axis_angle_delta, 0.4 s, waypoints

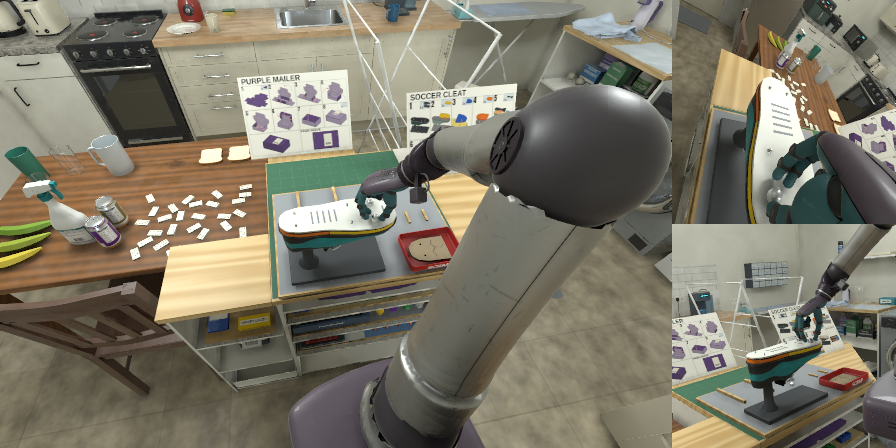R 456 -115 233, 0 0 -100, 62 78 0, 21, tips 15 29 125, 24 65 125, 6 64 125, -10 40 66, -22 39 60. Base. Camera 15 128 770, 62 -20 -76, -31 -95 0

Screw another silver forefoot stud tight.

position: 0.0 -0.2 -0.1; rotation: 0.00 0.01 1.00 58.3; gripper: 2.1; thumb: 0.0 0.0 0.0; index: 0.0 -0.1 0.0; middle: 0.0 0.0 0.0; ring: 0.0 0.0 -0.1; little: 0.0 0.0 0.0
base: 0.0 0.0 0.0
